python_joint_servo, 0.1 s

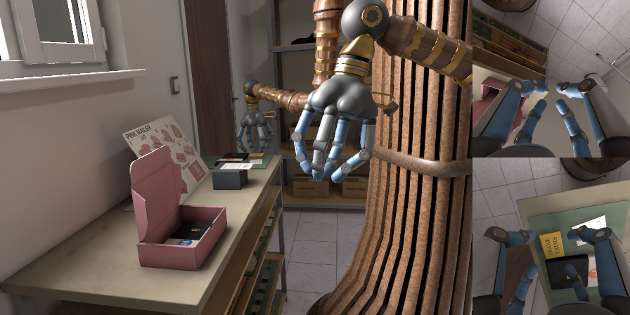R joints -6 -2 73 104 2 -103 -72, 247 -658 58, -1 0 -100, 99 10 -1, 94, tips 0 -57 179, 57 0 179, 0 56 179, -57 0 179. L joints -51 -36 54 143 26 -99 -29, 417 354 241, 31 1 -95, -67 71 -22, 36, tips 0 28 179, 28 0 179, 0 -28 178, -28 0 179. Torso joints 578. Base. Camera 735 966 454, -22 -94 -25, -96 25 -8
right.servo_j([-0.104, -0.032, 1.267, 1.807, 0.026, -1.797, -1.260])
right.gripper.move(0.094)
right.move_thumb(0.000, -0.057, 0.179)
right.move_index(0.057, 0.000, 0.179)
right.move_middle(0.000, 0.056, 0.179)
right.move_ring(-0.057, 0.000, 0.179)
left.servo_j([-0.884, -0.621, 0.944, 2.496, 0.449, -1.727, -0.507])
left.gripper.move(0.036)
left.move_thumb(0.000, 0.028, 0.179)
left.move_index(0.028, 0.000, 0.179)
left.move_middle(0.000, -0.028, 0.178)
left.move_ring(-0.028, 0.000, 0.179)
torso.move(0.578)
base.move(0.000, 0.000, 0.000)

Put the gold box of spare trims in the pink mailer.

right.servo_j([-0.116, -0.065, 1.262, 1.801, 0.057, -1.780, -1.393])
right.move_middle(0.000, 0.057, 0.179)
left.move_thumb(0.000, 0.027, 0.179)
left.move_index(0.028, 0.000, 0.178)
left.move_ring(-0.028, 0.000, 0.178)
